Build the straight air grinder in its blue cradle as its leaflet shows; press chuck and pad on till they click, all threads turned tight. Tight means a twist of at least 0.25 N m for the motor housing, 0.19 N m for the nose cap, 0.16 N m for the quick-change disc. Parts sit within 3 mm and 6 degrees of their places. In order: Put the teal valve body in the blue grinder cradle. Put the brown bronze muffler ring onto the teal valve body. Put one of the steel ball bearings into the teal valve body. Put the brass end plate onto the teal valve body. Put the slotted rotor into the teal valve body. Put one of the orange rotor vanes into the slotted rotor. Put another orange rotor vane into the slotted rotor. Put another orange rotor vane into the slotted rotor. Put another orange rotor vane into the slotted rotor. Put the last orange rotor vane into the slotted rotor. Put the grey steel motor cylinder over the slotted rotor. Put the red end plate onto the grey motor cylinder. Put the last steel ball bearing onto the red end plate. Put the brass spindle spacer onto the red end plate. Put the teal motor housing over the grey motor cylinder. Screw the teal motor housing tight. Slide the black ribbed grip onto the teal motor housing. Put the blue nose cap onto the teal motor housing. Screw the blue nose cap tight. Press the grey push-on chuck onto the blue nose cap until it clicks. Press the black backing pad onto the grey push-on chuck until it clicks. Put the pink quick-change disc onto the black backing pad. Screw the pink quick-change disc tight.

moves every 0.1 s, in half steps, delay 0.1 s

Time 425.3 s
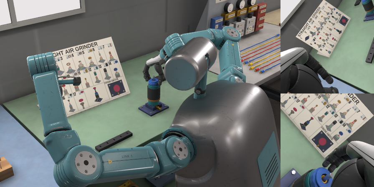C529 R513679608501600501416500554053t515513625i524581625m506581625e600641625 L433643486499600500519500402003t515466624i516440626m506456574e460640413

R499500502498390501500
R498500501498390501500
R501500502500390500500e495512504
R501500502500390500500
R498500501500390500500
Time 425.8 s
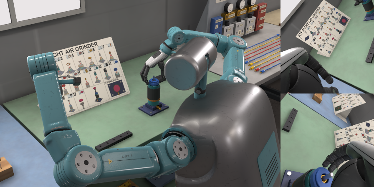C529 R513678608501600501409501459053t515513625i524581625m506581625e603648626 L434643486499600500519500402003t515466624i516440626m506456574e460640413

R498502501500390500500
R498502501500388500500e415492508
R500500500500388500500
R499500498501390498500e401488496
R499502498501390498500e400482488
